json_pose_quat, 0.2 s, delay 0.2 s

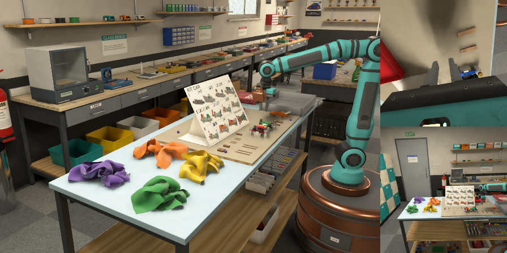R 542 -134 93, 0 1 -100, -74 67 1, 25. Base. Camera 1181 1577 618, -12 -93 -33, -99 13 0
{"arm": {"position": [0.542, -0.134, 0.093], "rotation": [0.001, -0.403, 0.915, 0.004], "gripper": 0.025}, "base": [0.000, 0.000, 0.000]}

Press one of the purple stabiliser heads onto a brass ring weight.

{"arm": {"position": [0.559, -0.253, 0.083], "rotation": [0.002, -0.379, 0.925, -0.001]}}
